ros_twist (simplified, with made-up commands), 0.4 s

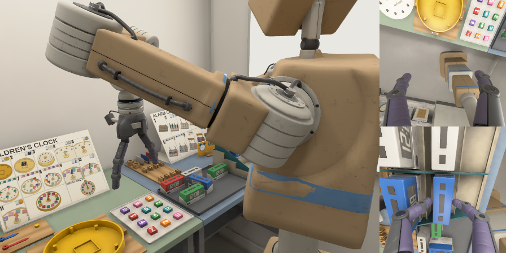R 387 -610 120, 10 -2 -99, -96 27 -10, 40, tips 0 -29 146, 0 27 146. L 368 180 338, 0 0 -100, 0 -100 0, 126, tips 0 75 146, 0 -74 147. Base. Camera -70 658 636, 49 -83 -29, -87 -50 -3

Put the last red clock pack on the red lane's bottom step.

right_twist: {linear: {x: 0.001, y: 0.000, z: 0.031}, angular: {x: 0.00, y: 0.00, z: 0.00}}
right_gripper: {position: 0.045}
right_thumb: {thumb_x: 0.000, thumb_y: -0.005, thumb_z: 0.000}
right_index: {index_x: 0.000, index_y: 0.007, index_z: 0.000}
left_twist: {linear: {x: 0.000, y: 0.000, z: 0.000}, angular: {x: 0.00, y: 0.00, z: 0.00}}
left_gripper: {position: 0.126}
left_thumb: {thumb_x: 0.000, thumb_y: 0.000, thumb_z: 0.000}
left_index: {index_x: 0.000, index_y: 0.000, index_z: 0.000}
cmd_vel: {linear: {x: 0.000, y: 0.000}, angular: {z: 0.000}}
